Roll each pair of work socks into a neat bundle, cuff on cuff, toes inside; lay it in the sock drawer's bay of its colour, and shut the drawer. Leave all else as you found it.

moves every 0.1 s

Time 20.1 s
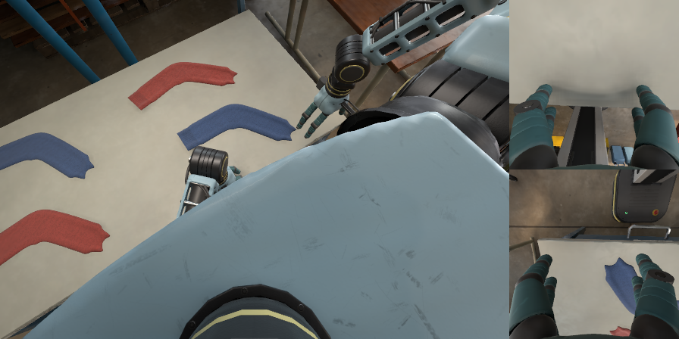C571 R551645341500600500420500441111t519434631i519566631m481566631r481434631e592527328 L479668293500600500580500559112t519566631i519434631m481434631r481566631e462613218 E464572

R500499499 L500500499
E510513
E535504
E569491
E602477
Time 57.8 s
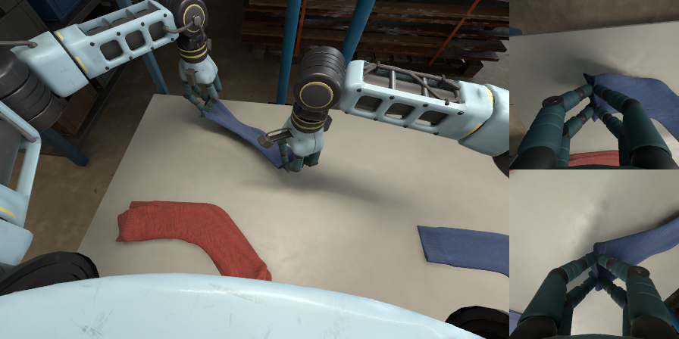C560 R527608322499600500461500592000t519496632i519512631m481514631r481497631e597556294 L470608368500600500598500482000t518507632i519491632m481492632r481509632e419552310 E507560

R535479512500496500500 L532478498500496500500
R538480512500495499500 L534480497500495500500
R542481512500495499500 L536481497500495500500
R545482513500494500500 L537482497500494500500
R549484512500494500500 L539484497500494500500
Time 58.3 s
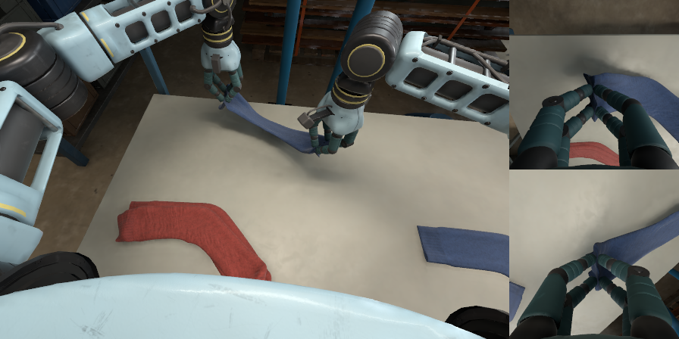C560 R544600328499600500454500589000t519496632i519512631m481514631r481497631e607552287 L485600368500600500599500489000t518507632i519491632m481492632r481509632e429549313 E507560

R551486513500493500500e523490479 L541486496500493500500
R554488513500493499500 L544487496501493500500
R553490512500493499500 L543489495501493499500
R538493508 L530493496
R520496503
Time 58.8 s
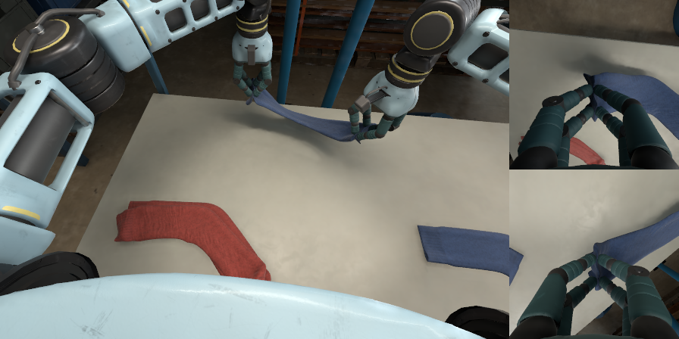C560 R564595334499600500446500584000t519496632i519512631m481514631r481497631e615548278 L501594367500600500600500499000t518507632i519491632m481492632r481509632e443546315 E507560

L503499499
L498500499500500500500
hold
R499500499
hold
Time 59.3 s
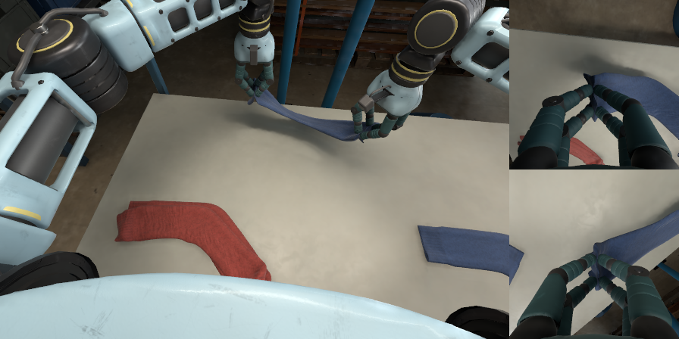C560 R565594334500600500446500584000t519496632i519512631m481514631r481497631e616548278 L502595367500600500600500499000t518507632i519491632m481492632r481509632e445546315 E507560

hold
L499499499
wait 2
B499498500
B496493499
B492486498
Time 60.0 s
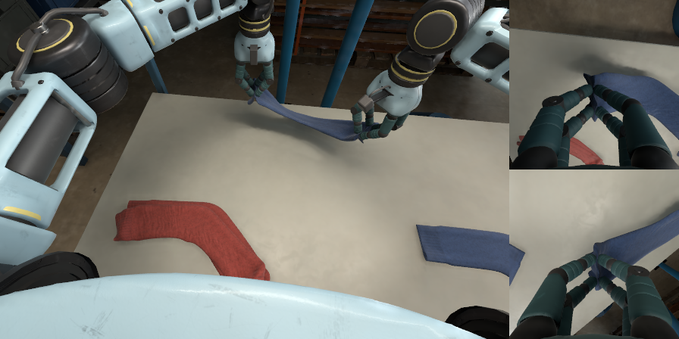C560 R565595334500600500446500584000t519496632i519512631m481514631r481497631e616548278 L502595367500600500600500499000t518507632i519491632m481492632r481509632e445546315 E507560

B487478497
B482471497
B478464496
B475458495
B471452494
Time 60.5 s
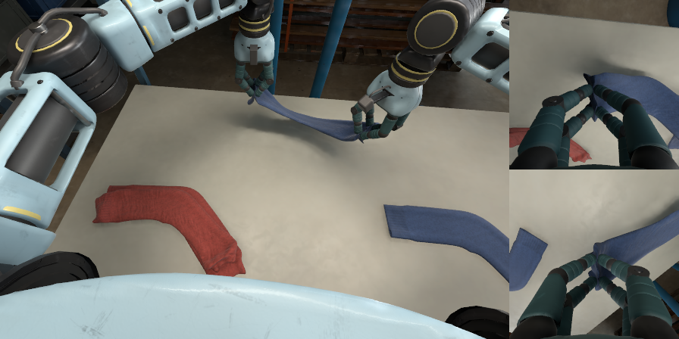C560 R565594334500600500446500584000t519496632i519512631m481514631r481497631e614548279 L502594367500600500600500499000t518507632i519491632m481492632r481509632e443546317 E507560

B468447493
B466443493
B464440492
B463438492
B462437492
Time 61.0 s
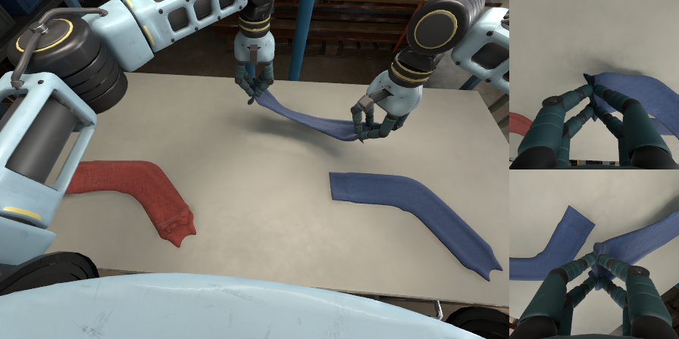C560 R565595334500600500446500584000t519496632i519512631m481514631r481497631e613548280 L502594367500600500600500499000t518507632i519491632m481492632r481509632e442546317 E507560

B462436492
B462437492
B463438492
B464441493
B467444493
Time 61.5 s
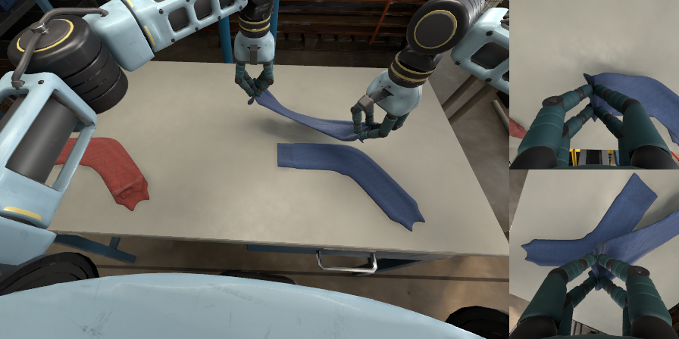C560 R565595334500600500446500584000t519496632i519512631m481514631r481497631e613548280 L502594367500600500600500499000t518507632i519491632m481492632r481509632e442546317 E507560

B469449494
B472454494
B476459495
B480466496
B484473497
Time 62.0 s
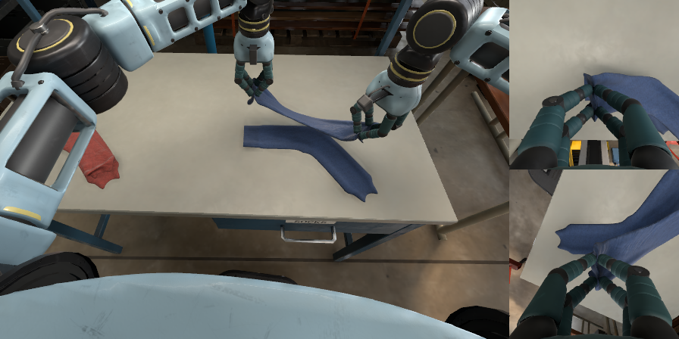C560 R564595334500600500446500584000t519496632i519512631m481514631r481497631e614548280 L501594367500600500600500499000t518507632i519491632m481492632r481509632e443546317 E507560

B488480497
B493487498
hold
hold
hold
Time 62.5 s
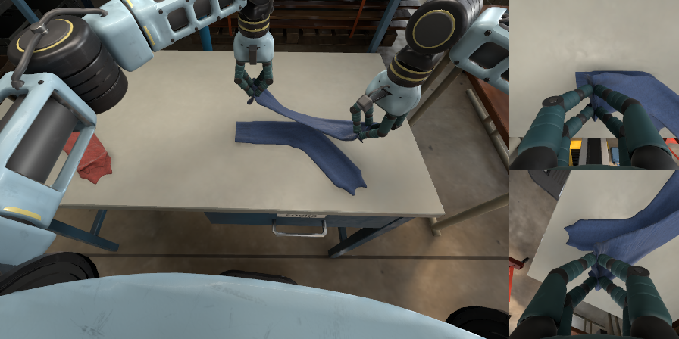C560 R564595334500600500446500584000t519496632i519512631m481514631r481497631e616548278 L501595367500600500600500499000t518507632i519491632m481492632r481509632e445546315 E507560

hold
hold
hold
hold
hold
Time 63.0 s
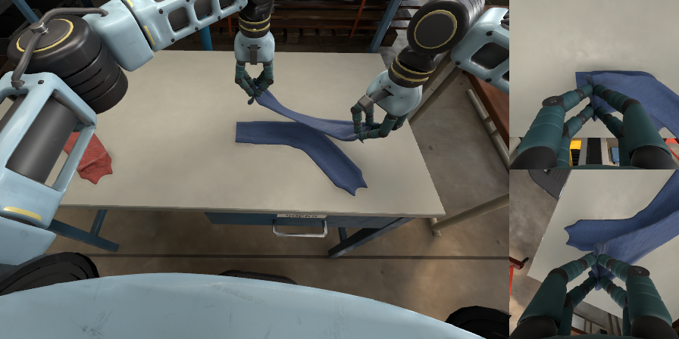C560 R565595334500600500446500584000t519496632i519512631m481514631r481497631e616548278 L502594367500600500600500499000t518507632i519491632m481492632r481509632e445546315 E507560

hold
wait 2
R499502498 L499502498
R500519498 L500520498
R500537496 L500538497
R498544493 L499545494
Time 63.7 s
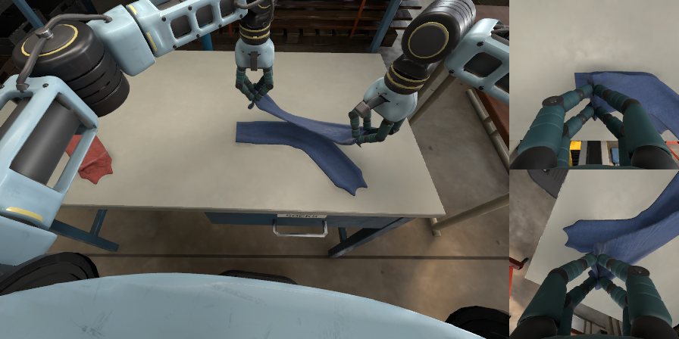C560 R565600334500600500446500584000t519496632i519512631m481514631r481497631e617550277 L502600367500600500600500499000t518507632i519491632m481492632r481509632e445548316 E507560

R496540490 L496540491
R494532487 L493533488
R493528486 L491528487
R494527486 L490527489
R496527487 L490527492
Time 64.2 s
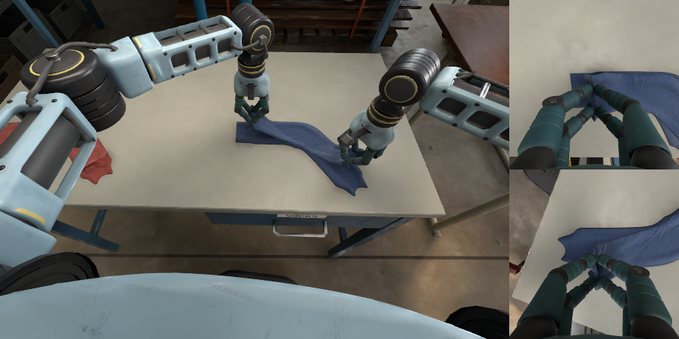C560 R563615329500600500446500584000t519496632i519512631m481514631r481497631e618556275 L500615363500600500600500499000t518507632i519491632m481492632r481509632e440555315 E507560

R497526489 L491526495
R498524490 L492524497
R498520493 L495520498
R499515496e499502501 L497515498
R499510498 L499511499
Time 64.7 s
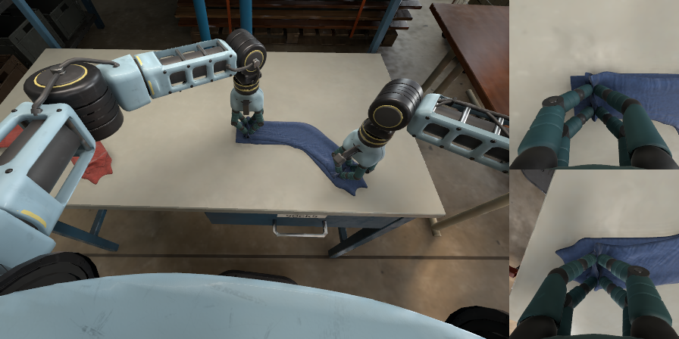C560 R562625326500600500446500584000t519496632i519512631m481514631r481497631e618560274 L497625362500600500600500499000t518507632i519491632m481492632r481509632e438560314 E507560

R500508499m500487495 L499508499
Rt500503497i500491496m500492496r500505496 Lt500494497i500510495m500508495r500490495
R501503498t500491499i500502499m500502499r500490500 L497504499t500507499i500496498m500495498r500504498
R501502497t500483500i500510500m500508500r500481500 L496504499t500516499i500487499m500486499r500513499
R502502496t500482500i500513500m500510501r500479501 L495503499t500517500i500485500m500484500r500516500
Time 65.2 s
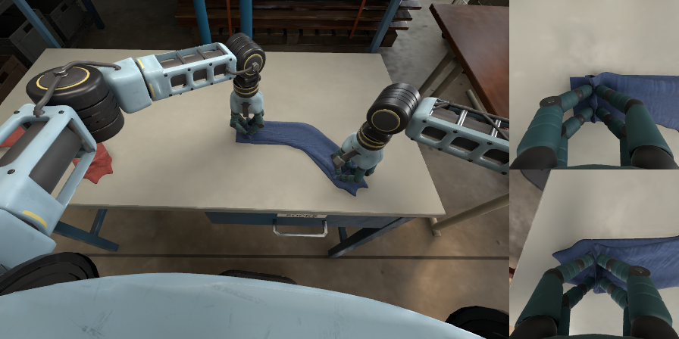C560 R563627326500600500446500584006t519490630i519512630m481515630r481492630e618559274 L497626362500600500600500499006t518510631i519488631m481489630r481511630e437560314 E507560

R502501495t500483500i500514500m500511501r500480500 L495502499t500517500i500485500m500484500r500516500
R502501495t500487500i500512501m500510501r500485500 L495502499t500513500i500489500m500488500r500514500
R502501495i500510501m500509501r500489500 L495502500t500510500i500491500m500496500r500511500
R502501495t500499500i500504501m500503501r500496500 L494502500m500500501
R502501495t500506499i500494499m500493499r500508499 L495501499t500500501i500501500m500504500r500498500
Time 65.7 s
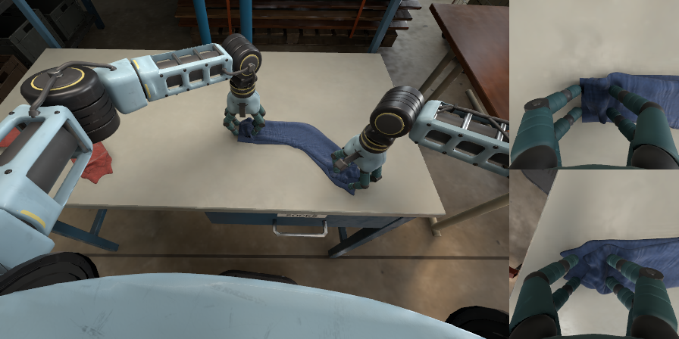C560 R564627324500600500446500584038t519471631i519526631m481525631r481471631e619559273 L495627362500600500600500499039t518528630i519473631m481474631r481527630e436561314 E507560

R502499496t500510498i500487497m500486497r500516497 L496499499t500493499i500511498m500509498r500490499
R502490497t500510498i500484496m500484496r500518496 L497489499t500488498i500517496m500513496r500483497
R501478497i500489497r500512497 L497478499
R500467498t500504500i500494499r500506499 L497468499t500493499i500510498m500508498r500490498
R499465498t500491502i500515503m500516503r500486503 L497466498
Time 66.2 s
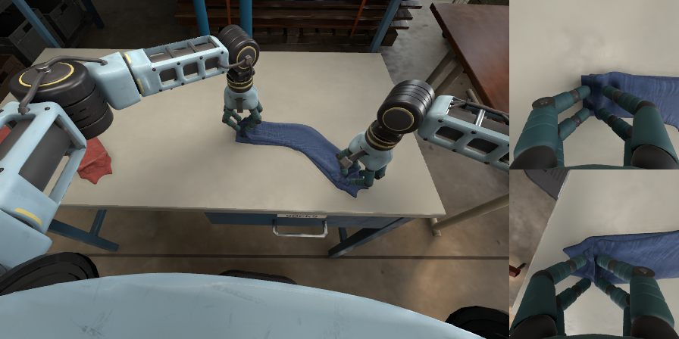C560 R564621322500600500446500584012t519483629i519511627m481510627r481488627e620557271 L493621361500600500600500499013t518517629i519488627m481487628r481512628e433558313 E507560

R499475499t500487503i500519504m500520504r500482504 L491475497500501500500t500501501i500498501m500498501r500502501
R498487501t500488502 L485486497500503500500t500509502i500487503m500488503r500512503
L477496495500505500500t500513502i500481503m500482503r500518503
R497499502 L474499494500506500500i500483503r500516503
R498500501m500502500 L471500493500506500500
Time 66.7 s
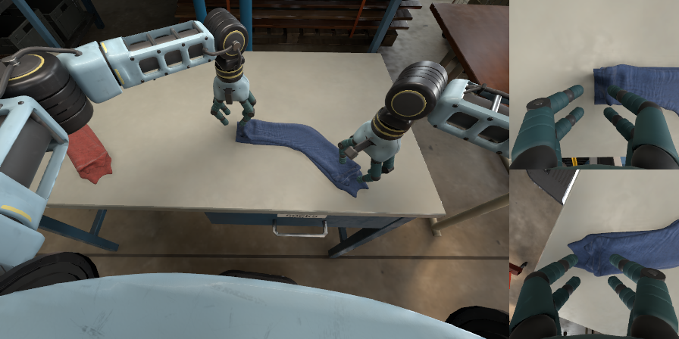C560 R564615323500600500446500584043t519470631i519529631m481529631r481471631e620555271 L487615360500600501600500494036t518527631i519475630m481475630r481525630e427555312 E507560

R498500502 L469500493499507500500m500495501
R498500502 L467500492499507500500t500501500
R497500502 L465500492499508500500
R497500502 L463500491500509500500r500501500
R497500502 L461500491500509500500
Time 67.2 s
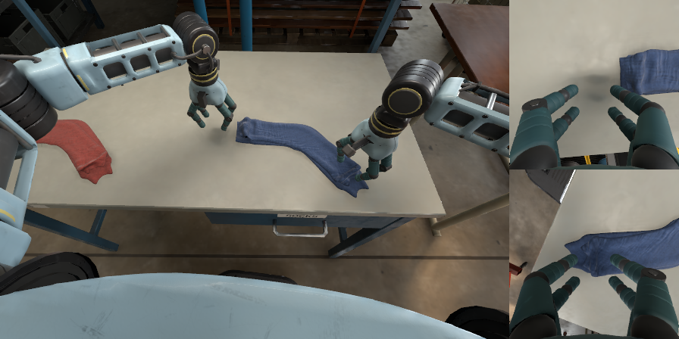C560 R563615324500600500446500584043t519470631i519530631m481530631r481470631e620556273 L473615357500600500599500483043t518530631i519470631m481470631r481529631e414555308 E507560

R497500503 L458500490500509500500
R497500503 L456500490500510501500
R497500504 L454500490500511501500
R497499504 L453500489499511501500
R496499504 L451500489499511500500
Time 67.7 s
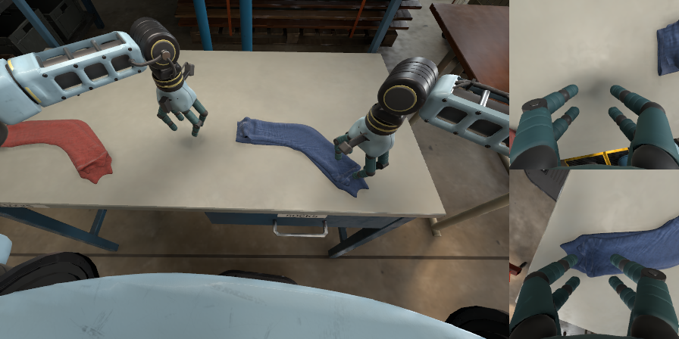C560 R562615326500600500446500584043t519470631i519530631m481530631r481470631e618556274 L455615353500600501595500468043t518530631i519470631m481470631r481530631e401554298 E507560

R496499504 L449500488499512500500
R496500504 L446500488500513500500
R497500504 L445500487500513500500
R496500504 L443500487500513500500
R496500504 L441499486500513501500
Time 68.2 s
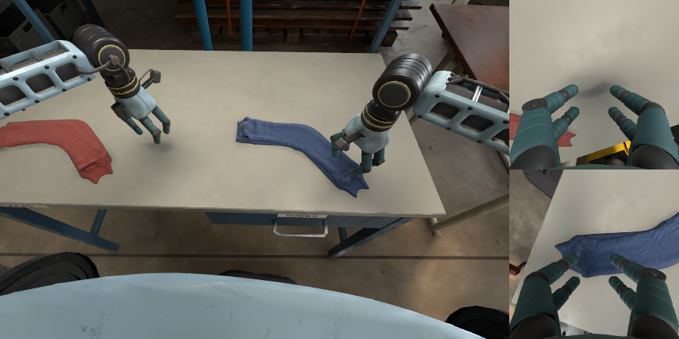C560 R560615328500600500446500584043t519470631i519530631m481530631r481470631e617556277 L432615348501600500587499451043t518530631i519470631m481470631r481530631e389553285 E507560

R496500505 L439499486500514501500
R497500505 L438500486500515501500
R496500505 L436500486500515501500
R496500506 L434500485500516501500
R496501506 L433500484500516500500
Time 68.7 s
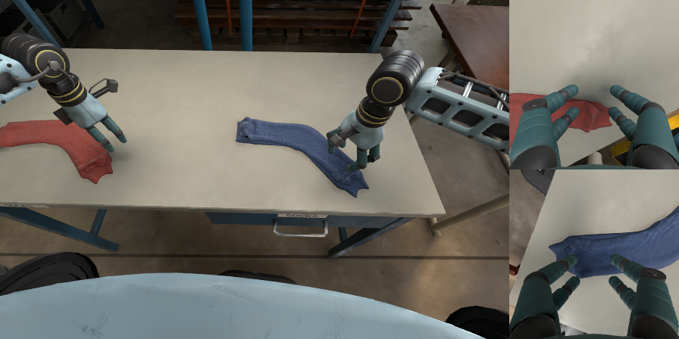C560 R559615331500600500446500584043t519470631i519530631m481530631r481470631e615557279 L405616342500600501575500433043t518530631i519470631m481470631r481530631e381551269 E507560

R496500506 L435500485500516500500
L454500489500511501500
R499500501
L494499497
hold
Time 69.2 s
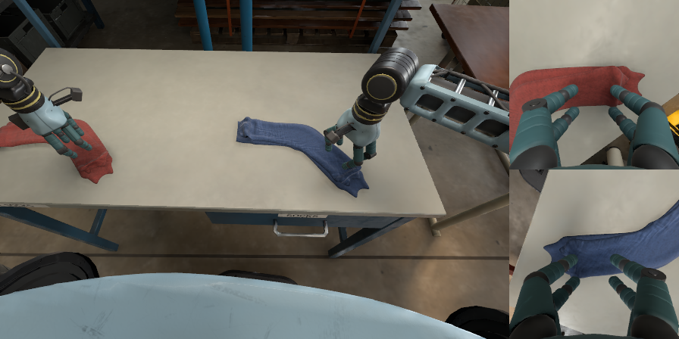C560 R558615333500600500446500584043t519470631i519530631m481530631r481470631e614557281 L388616338500600501564500423043t518530631i519470631m481470631r481530631e379549262 E507560

L501499499
hold
hold
L502499499
hold
hold
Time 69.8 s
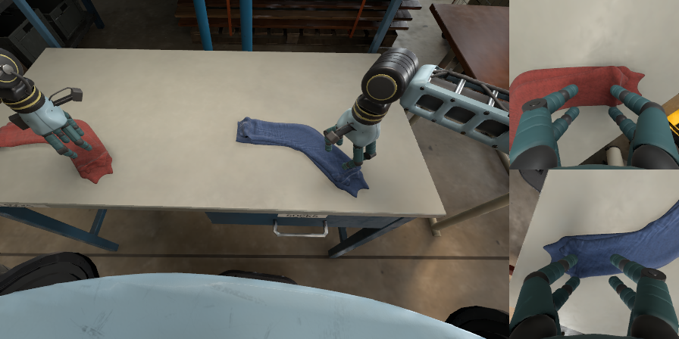C560 R557616333500600500446500584043t519470631i519530631m481530631r481470631e614557281 L388616338500600500564500423043t518530631i519470631m481470631r481530631e379549262 E507560

L502499500
hold
hold
hold
R501509497500497500500 L500508497500498500500
R500519495500496500500 L499519496500496500500
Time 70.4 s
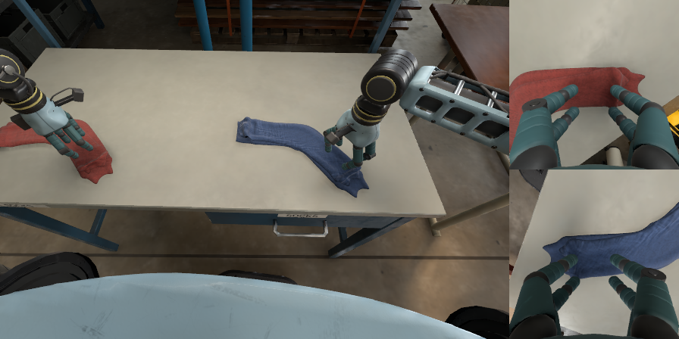C560 R557617332500600500445500583043t519470631i519530631m481530631r481470631e614557281 L388617338500600500565500424043t518530631i519470631m481470631r481530631e379549262 E507560

R500530495500496500500e498509500 L499529496500496500500
R500532496e498509500 L500532498
R501524498 L500523499500499500500
L501512499
R501503499
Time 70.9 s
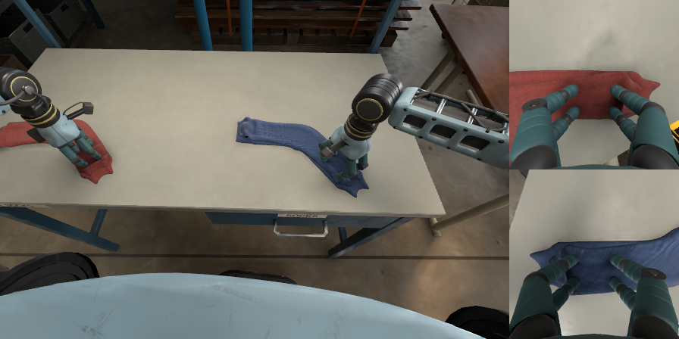C560 R557626332500600500443500582044t519470631i519530631m481530631r481470631e613560281 L388627338500600500567500426043t518530631i519470631m481470631r481530631e379551264 E507560

Rt500505500i500495500m500495500r500505500 Lt500495500i500505500m500505500r500495500
Rt500505500 Li500505500r500495500
Rt500505500r500505500
Rt500505500i500495500m500495500r500505500 Lt500496500i500505500m500505500r500495500
Rt500505500i500495500m500495500r500505500 Lt500496500i500505500m500505500r500495500
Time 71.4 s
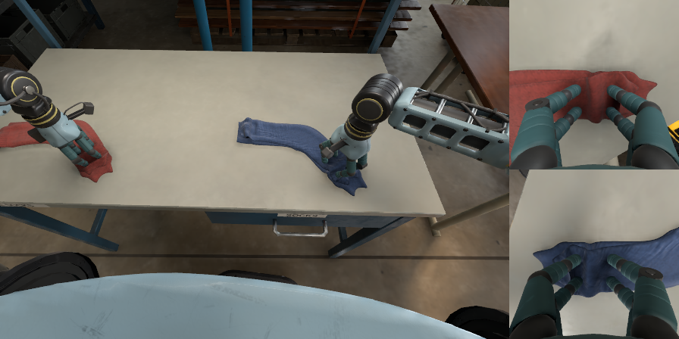C560 R557626332500600500443500582033t519476631i519525631m481525631r481475631e613560281 L388627338500600500567500426033t518524631i519475631m481474631r481525631e379551264 E507560

Rt500505500i500495500m500495500r500505500 Lt500496500i500505500m500505500r500495500
Rt500505500i500495500m500495500r500505500 Lt500496500i500505500m500505500r500495500
Rt500505500i500495500m500495500r500505500 Lt500496500i500505500m500505500r500495500
Rt500505500i500495500m500495500r500505500 Lt500496500i500505500m500505500r500495500
Rt500505500i500495500m500495500r500505500 Lt500496500i500505500m500505500r500495500
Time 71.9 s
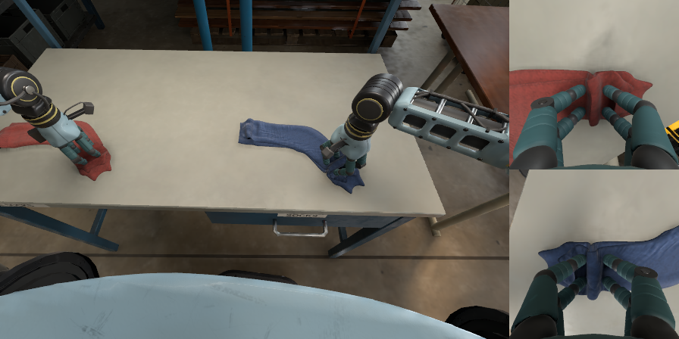C560 R557626332500600500443500582020t519483631i519519631m481519631r481482631e613560281 L388626338500600500567500426021t518519631i519482631m481480631r481519631e379551264 E507560

Rt500505500i500495500m500495500r500505500 Lt500496500i500504500m500505500r500496500
Rt500505500i500495500m500495500r500505500 Lt500496500i500504500m500505500r500496500
Rt500505500i500495500m500495500r500505500 Lt500496500i500504500m500505500r500496500
Rt500505500i500495500m500495500r500504500 Lt500496500i500504500m500505500r500496500
Rt500505500i500495500m500495500r500504500 Li500504500m500505500r500496500
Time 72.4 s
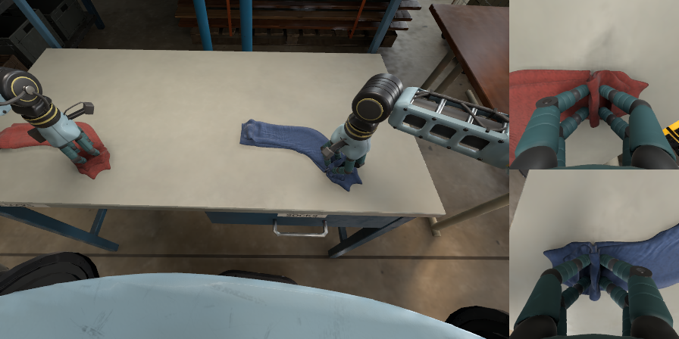C560 R557626332500600500443500582007t519490631i519513631m481513631r481488631e613560281 L388626338500600500567500426009t518513631i519487631m481487631r481513631e379551264 E507560

Rt500505500i500495500m500495500r500504500 Lt500501500i500504500m500505500r500496500
Rt500506500i500494500m500495500r500505500 Li500504500m500505500r500496500
Rt500506500m500494500r500505500 Li500499500m500505500r500499500
Rt500501499i500498499m500494499r500505500 Lt500501501m500505500r500501500
Rm500492499r500506500 Lt500501501i500498500m500506500
Rm500497498r500507499 Li500501500m500502499r500499500
Rt500506498i500493497m500493497r500506497 Lt500497499i500506498m500507497r500493498
Rt500509497i500488496m500488495r500510495 Lt500494497i500511496m500511494r500487495
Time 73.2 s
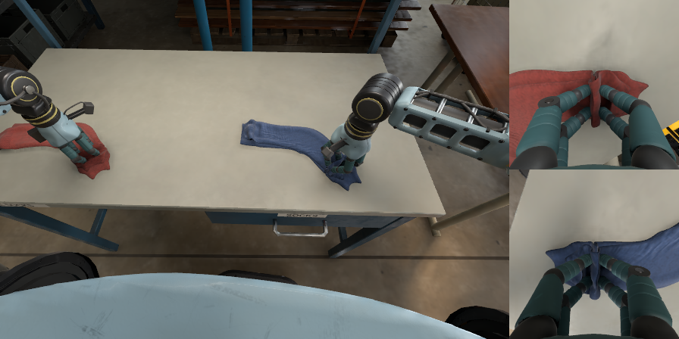C560 R557626332500600500443500582004t519492631i519513632m481511632r481491632e613560281 L388626338500600500567500426008t518513631i519490630m481491631r481513631e379551265 E507560

Rt500512495i500483493m500483492r500515492 Lt500492497i500513495m500514493r500485494
R500502500500500500500 L500501499
R499496501503499502500 L498495501503499502500
R498488502506499504500 L497487502506499505500
R497479504510498507500 L496478504510498509500
R497472505513498509500 L496472504512498511500
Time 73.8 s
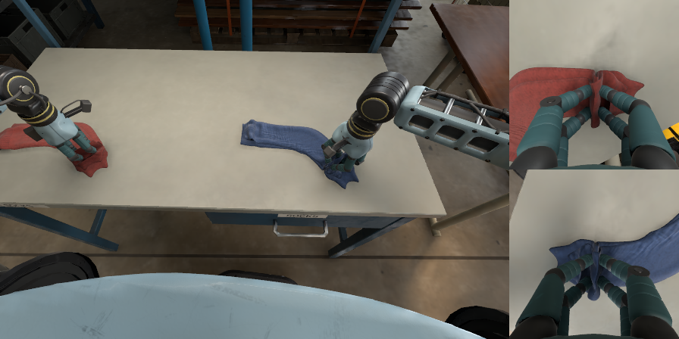C560 R557623332496600506442493581003t519493631i519512632m481510632r481491632e615559278 L387623338495600505568507427004t518512630i519491630m481491631r481512631e379550261 E507560

R497471504515497511500 L496471503513497512500
R498475504515497511500 L497474503513497512500
R499483502514497511500 L499482502513497512500m500514494
R501490500514497511500 L500490500512497512500
R502496498513497510500 L501496498512497512500
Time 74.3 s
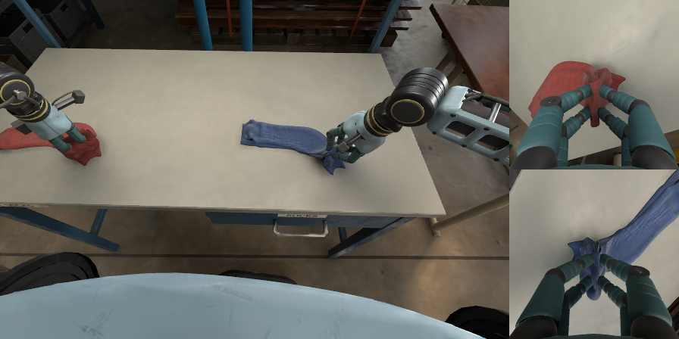C560 R555614335480595526442468574003t519493631i519513632m481511632r481492631e622557269 L385614340477595523567533434004t518512630i519491630m481491631r481511630e378548255 E507560

R502498497513497510500 L502498497512497512500
R502499497513497510500 L503498497511497512500
R502500496512497510500 L503499497511497511500
R505506493511497510500 L506505494510497510500i500511495
R508513489510498509500 L509513490509498509500
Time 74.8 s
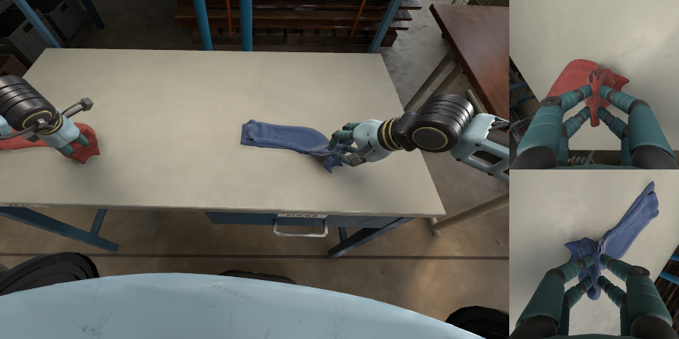C560 R556613334466585541445447564003t519494631i519513632m481511632r481492631e628558257 L386614340460584536563554444004t518512630i519491630m481490632r481511630e377547252 E507560

R511521484509498508500 L513521486508498509500
R512525481509498508500 L515524484508499509500
R512524481508498507500 L515524484507499507500
R511521483506499505500m500484493r500513494 L513521485505499506500
R508513489t499501499i500491496m500492496r500505497 L509513489502499502500t500501500i500503498m500506497r500495498
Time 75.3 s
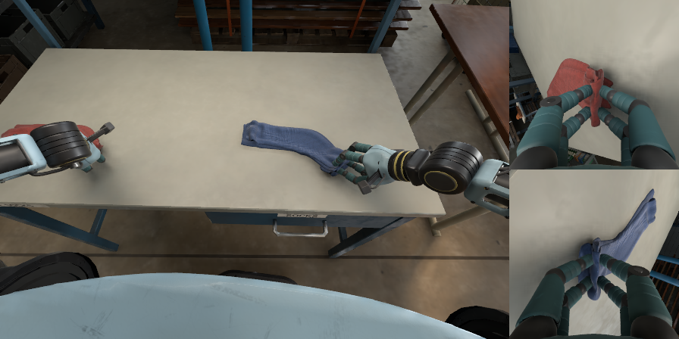C560 R560623328456575550450434555003t519494631i519513632m481511632r481492631e631557245 L391623334450575544557567451004t518512630i519491630m481490632r481511630e377549255 E507560

R504506493499500499500t499485501i500507499m500509499r500488500 L505506494500500499500t500512501i500488500m500490499r500510500
R502500497497500497500t500475500i500518499m500520499r500477500 L502500497497500497500t500519501i500478501m500479500r500520501
R501497498495500496500t500476500i500521499m500522499r500476500 L501497498496500495500t500519501i500476501m500477500r500522501
R501493499493500494500i500516500 L501492498494500493500t500512500i500484500m500483499r500516500
R501489498490500492500t500491500i500507500m500508500r500492500e500500507 L501489498491500491500t500510500i500492500m500492499r500511500e499499491
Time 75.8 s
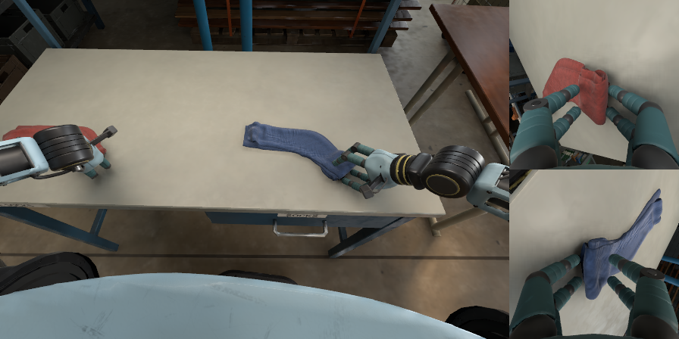C560 R561623326458578547448438558042t519471631i519530631m481530631r481472631e631557245 L393623333453578541559563449042t518528631i519470631m481470631r481527631e377548254 E507560

R501484498488500490500t500494500i500502500r500495500e497497518 L500484499489500489500t500507500i500498500r500509500
R500480498487500488500t500499500r500499500 L500480499489500487500t500502500r500504500
R500480499486500487500t500501500 L501481498488500486500t500499500r500500501
R500483500486500487500 L500483499488500485500r500498500
R498489503485500487500 L498489502487500485500t500498500
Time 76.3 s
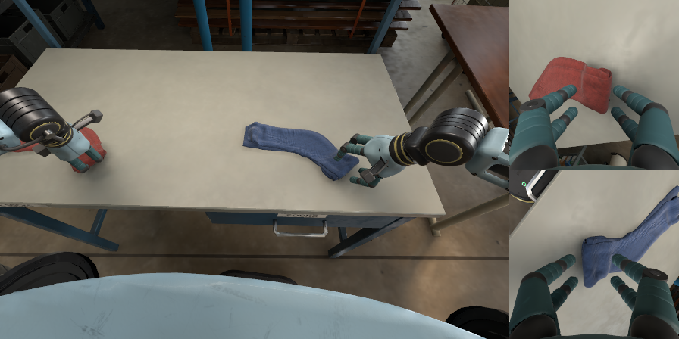C560 R562617326473591531439459568048t519467631i519532631m481533631r481468631e629556253 L393617332469591527569541441049t518533631i519468631m481467631r481533631e377548251 E507560

R495495506485499487500 L495494505487500485500
R492499509485499487500 L492498509487499486500
R491500511486499487500 L489500510487499486500
R489500513486499487500 L487501512488499485500
R488501514486499487500 L486501513488499485500
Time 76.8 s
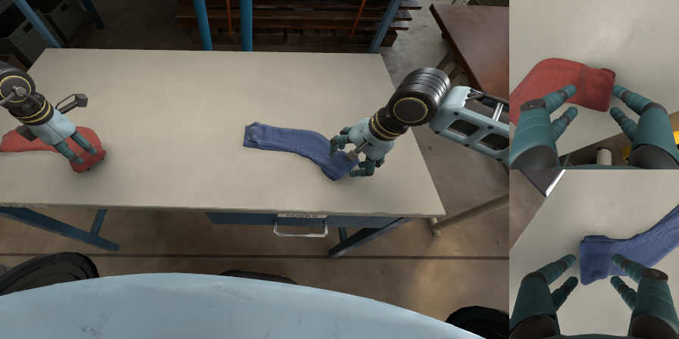C560 R559616329491599510433487573048t519468631i519532631m481533631r481468631e621557271 L390616335490599508576513436048t518532631i519468631m481467631r481532631e378549257 E507560

R486502516485499486500 L485502514487499485500
R487503516486499487500 L485502514488499486500
R490502512491499490500 L490502510492499490500
R495501505496500495500 L495500505
L500499500499500499500
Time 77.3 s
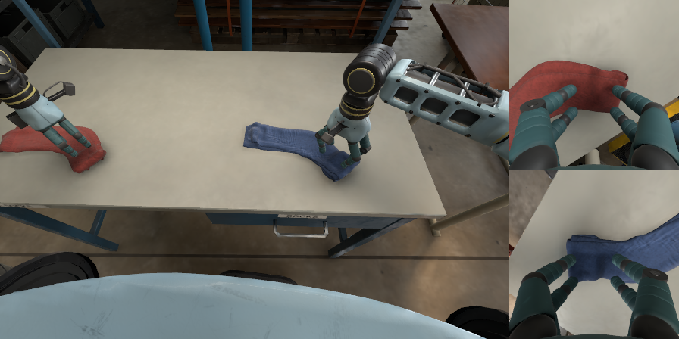C560 R555617334508599492432511572048t519468631i519532631m481533631r481468631e608558286 L385617339508599493577489437048t518532631i519468631m481467631r481532631e381550266 E507560

hold
hold
hold
R500500500
R501500500 L500499499
